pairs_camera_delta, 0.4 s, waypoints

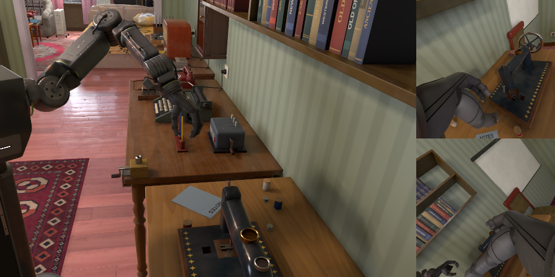R -413 -20 582, 67 -27 70, 74 36 -57, 81, tips 13 -10 103, 18 89 104, 3 90 105, -11 90 102, -24 88 86. L -66 -16 952, -7 98 16, -95 -12 28, 34, tips 13 -16 104, 20 -62 105, 5 -63 105, -8 -34 55, -18 -33 50. Camera 741, 5 -90 -44

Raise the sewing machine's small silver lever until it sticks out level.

R: position x=+0 y=+0 z=+0 rotation rx=+0.0 ry=+0.0 rz=+0.0 | L: position x=+82 y=+142 z=+30 rotation rx=-12.7 ry=-21.2 rz=-6.5 grip=+2 thumb thumb_x=+0 thumb_y=+1 thumb_z=+0 index index_x=+0 index_y=-2 index_z=+0 middle middle_x=+0 middle_y=-1 middle_z=+0 ring ring_x=+0 ring_y=+1 ring_z=+0 little little_x=+1 little_y=+0 little_z=+1
